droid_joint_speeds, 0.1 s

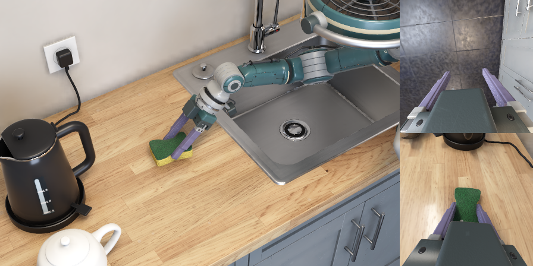R joints 31 45 -7 68 42 -59 -1, 493 -453 935, 65 -12 -75, -18 -98 0, 47. L joints 60 46 -60 75 68 -92 22, 397 294 906, 0 0 -100, 0 -100 0, 80. Torso joints 597. Camera 986 491 2061, -36 -60 -71, -84 54 -2

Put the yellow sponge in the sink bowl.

[0.46, -0.27, -0.26, -0.14, -0.31, -0.16, 0.20, 0.42, 0.00, -0.01, 0.00, -0.01, 0.00, 0.00, 0.00, 0.00, 0.000]
